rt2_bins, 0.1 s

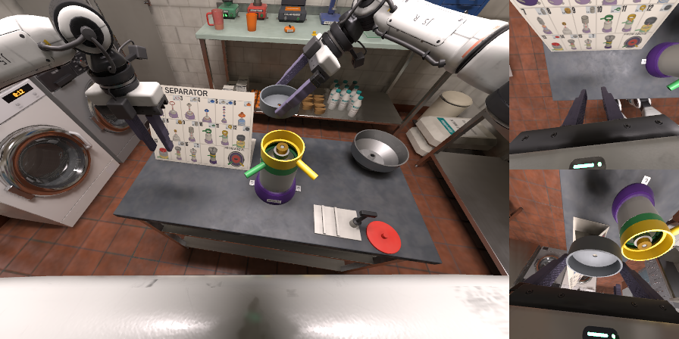R 615 -78 299, 4 61 -79, -100 6 0, 123. L 468 256 249, 1 0 -100, -3 -100 0, 35. Base. Camera 143 0 589, 58 0 -81, 0 -100 0

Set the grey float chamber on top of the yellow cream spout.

0 118 128 129 128 128 142 28 128 128 128 128 128 128 184 128 128 128
